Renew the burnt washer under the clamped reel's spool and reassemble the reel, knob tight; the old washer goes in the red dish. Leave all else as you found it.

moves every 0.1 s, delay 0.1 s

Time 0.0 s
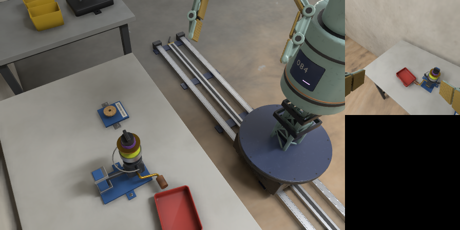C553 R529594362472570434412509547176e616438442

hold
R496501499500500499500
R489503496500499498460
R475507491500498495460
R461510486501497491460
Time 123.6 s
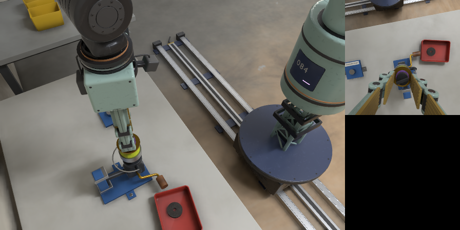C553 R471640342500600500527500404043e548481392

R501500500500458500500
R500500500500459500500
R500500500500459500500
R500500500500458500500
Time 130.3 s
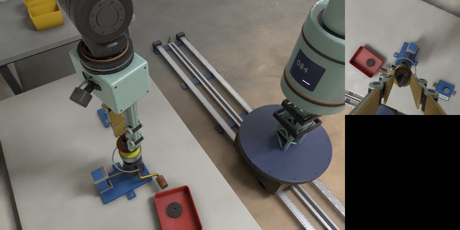C553 R471640342500600500420500560042e548481392

R500501500500457500500
R500501500500457500500
R499500500500456500500
R500499500500456500500
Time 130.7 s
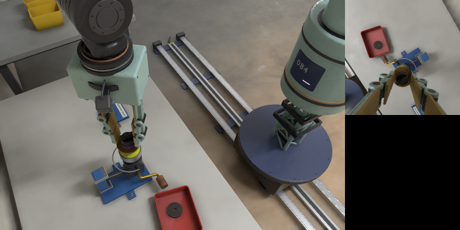C553 R471640342500600500400500510042e548481392

R500500500500457500500
R500500500500457500500
R500500500500457500500
R500500501500457500500
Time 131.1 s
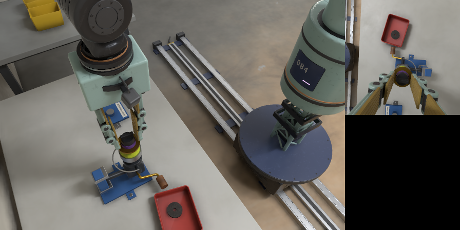C553 R470640342500600500414500449042e548481392

R500500500500457500500
R500500500500457500500
R500500500500457500500
R500500500500457500500
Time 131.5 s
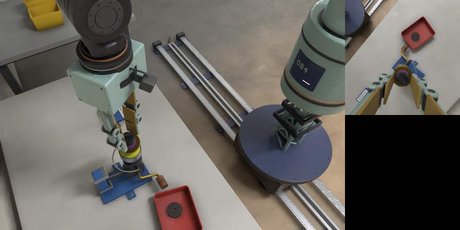C553 R470640342500600500460500408042e548481392

R500500500500457500500
R500500500500457500500
R500500500500457500500
R500500500500457500500
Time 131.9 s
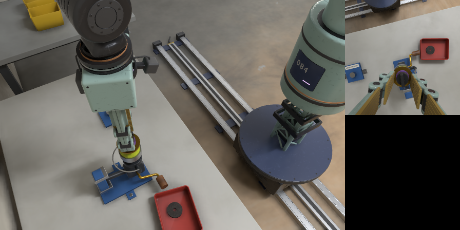C553 R471640342500600500521500402042e548481392

R500500500500457500500
R500500500500457501500
R500500500500457500500
R500500500500457500500
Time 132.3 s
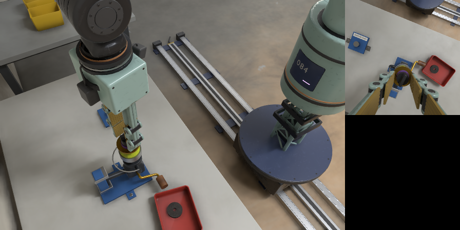C553 R470640342500600500574500433042e548481392

R499500500500457500500
R500500500500457500500
R500500500500457500500
R500501500500457500500
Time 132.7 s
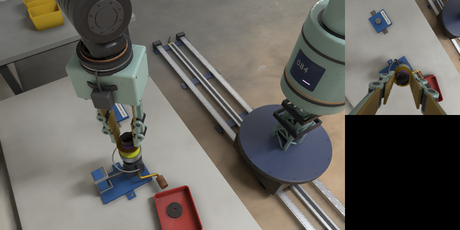C553 R470640342500600500599500489042e548481392

R501500500500457500500
R500500500500457500500
R500500500500457500500
R500500500500457500500
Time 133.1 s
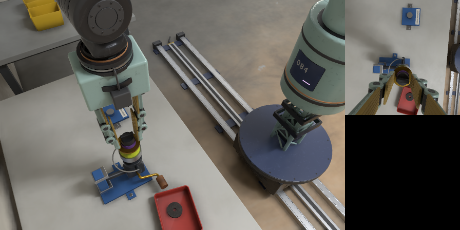C553 R471640342500600500587500549042e548481392

R500500500500465500500
R500500500499476500500
R500500500500488500500
R500500501500496500500
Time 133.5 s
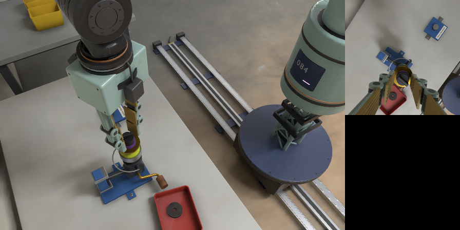C553 R470640342500600500553500585043e548481392

hold
R500500500500500500460
R500500500500500500460
R500500500500500500460
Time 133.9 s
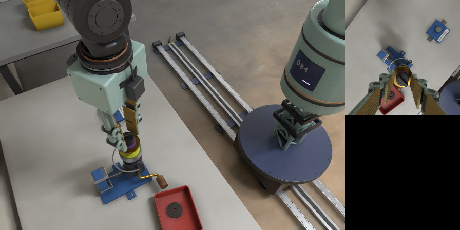C553 R470640343500600500549500587043e548481392

R500500500500501500460
hold
hold
R500500500500501500500
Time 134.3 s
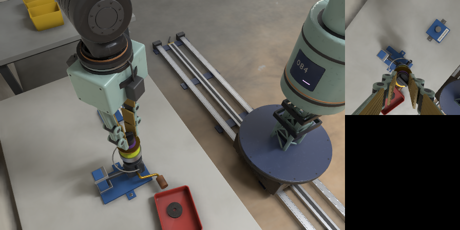C553 R471640343500600500550500587030e548481392

R500500500500514500500
R500500500500530500500
R500500500500540500500
R500500500500543500500
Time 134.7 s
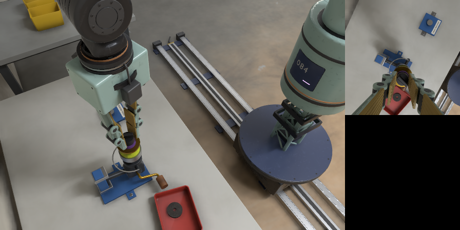C553 R471640343500600500572500570030e548481392

R500500500500543500500
R500500499500543500500
R500500499500543500500
R499500499500543500500
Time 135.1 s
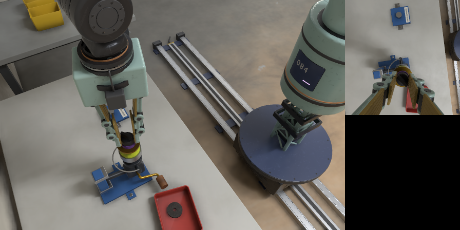C553 R471640343500600500600500507030e548481392

R499500500500543500500
R499500500500543500500
R499500499500543500500
R499500499500543500500
